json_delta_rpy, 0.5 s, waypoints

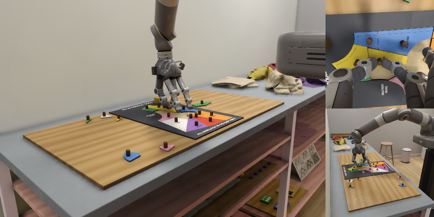R 700 8 42, -4 -1 -100, -100 -4 4, 6, tips 0 -16 175, 30 95 176, 0 13 178, -30 95 176. Base. Camera -153 670 315, 77 -58 -26, -60 -80 -3

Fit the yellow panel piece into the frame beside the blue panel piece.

{"arm": {"position": {"x": 1.1, "y": -1.4, "z": -1.2}, "rotation": {"roll": 0.0, "pitch": 0.0, "yaw": -0.5}, "grip": 0.08, "thumb": {"thumb_x": 0.0, "thumb_y": -3.9, "thumb_z": 0.3}, "index": {"index_x": 0.0, "index_y": 0.4, "index_z": -0.4}, "middle": {"middle_x": 0.0, "middle_y": 3.9, "middle_z": 0.6}, "ring": {"ring_x": 0.0, "ring_y": -0.4, "ring_z": 0.2}}}
